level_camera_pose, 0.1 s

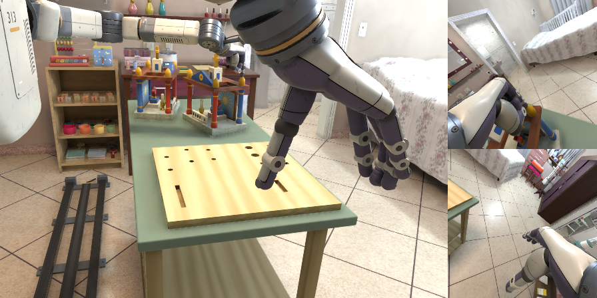R 105 152 320, 0 100 1, 97 0 26, 96, tips 15 -12 123, 21 106 124, 4 106 125, -13 107 122, -28 104 102. L 73 228 1276, 27 93 26, -43 36 -83, 0, tips 21 -44 80, 17 -50 125, 6 -43 74, -10 -40 66, -22 -39 59. Base. Camera 439, 2 38 93, 100 -5 0
R526538330500600501597500526096t500500500i500500500m500500500r500500500l500500500 L518557569527593526457536417000t500500500i500500500m500500500r500500500l500500500 B500500500

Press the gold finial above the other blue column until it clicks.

R527538331500600500597500526096 L518561569523594524455532417000t501501500i501507498
